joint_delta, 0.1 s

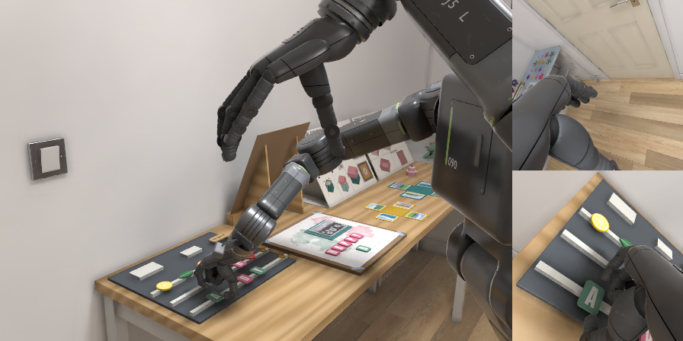R joints 60 34 -91 86 28 -78 106, 518 -219 23, -1 1 -100, 78 -63 -1, 31, tips 16 15 107, 16 78 108, 6 43 74, -10 40 66, -21 39 60. L joints 94 59 -49 113 79 -107 46, 419 285 494, 0 0 -100, -100 0 0, 96, tips 15 12 123, 21 -106 124, 4 -106 125, -13 -107 122, -28 -104 102. Torso joints 386. Base. Camera 473 798 609, -4 -96 -27, -100 5 0

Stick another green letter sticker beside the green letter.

R497498499493497505501496t501505499i501495500m500500500r500500500l500500500 B500500500
